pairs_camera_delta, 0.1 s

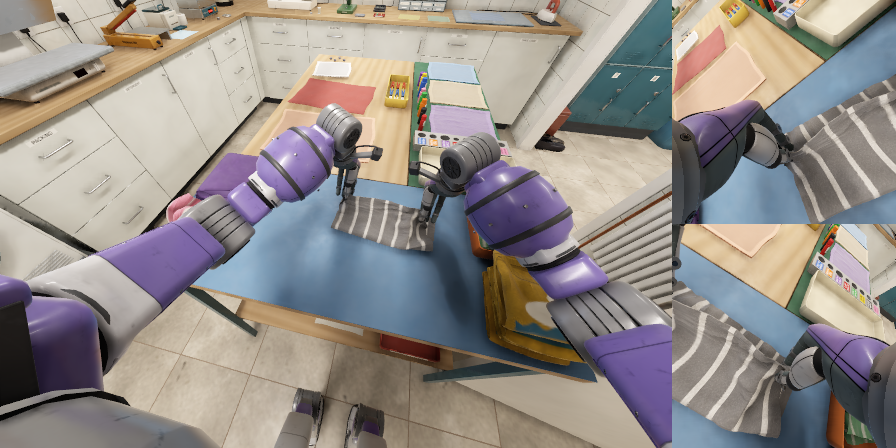R 227 -18 586, -10 80 60, 31 -55 78, 0, tips 17 44 124, 17 55 126, 5 49 126, -13 47 122. L 33 -83 628, -8 80 60, -27 56 -78, 0, tips 15 -39 125, 22 -53 127, 4 -50 125, -13 -47 122. Base. Camera 502, 0 -60 -80

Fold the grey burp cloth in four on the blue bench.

R: position x=+1 y=+0 z=+2 thumb thumb_x=+1 thumb_y=+23 thumb_z=-11 index index_x=+3 index_y=-19 index_z=-7 middle middle_x=+0 middle_y=-9 middle_z=-5 ring ring_x=+0 ring_y=+1 ring_z=+0 | L: position x=+1 y=+0 z=+3 thumb thumb_x=+2 thumb_y=-22 thumb_z=-10 index index_x=-3 index_y=+17 index_z=-7 middle middle_x=+1 middle_y=+6 middle_z=-3 ring ring_x=+0 ring_y=+0 ring_z=+0 | base forward=+0 left=+0 turn_left=+0.0
